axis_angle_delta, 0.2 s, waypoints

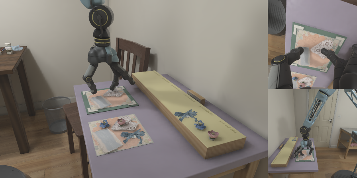R 659 107 43, -4 -1 -100, 90 44 -4, 58, tips 0 -42 176, 30 124 157, 0 40 178, -30 124 157. Base. Camera 708 -638 373, 10 90 -42, 99 -10 1

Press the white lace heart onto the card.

position: -0.1 -0.3 -0.1; rotation: -0.59 0.81 0.01 0.7; gripper: 5.9; thumb: 0.0 0.0 0.0; index: 0.0 -0.1 0.1; middle: 0.0 0.0 0.0; ring: 0.0 0.0 0.0
base: 0.0 0.0 0.0
